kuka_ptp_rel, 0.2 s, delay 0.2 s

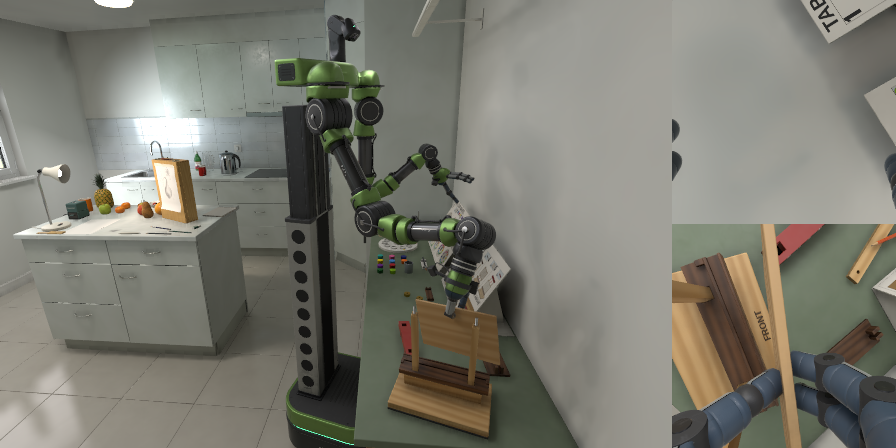R joints 28 29 74 -25 -104 -112, 536 -481 1068, -8 32 -95, 27 92 28, 0, tips 0 -7 145, 12 9 146, -12 9 146. L joints 25 -8 138 0 -103 -51, 493 333 1214, 85 -16 -51, -38 48 -79, 126, tips 0 75 145, 12 -74 147, -12 -74 147. Torso joints 829. Base. Camera 583 -1400 1618, -36 88 -32, 93 37 -3

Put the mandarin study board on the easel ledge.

R: PTP_REL {A1 -0.06, A2 0.33, A3 -0.81, A4 -0.73, A5 1.06, A6 -2.59}
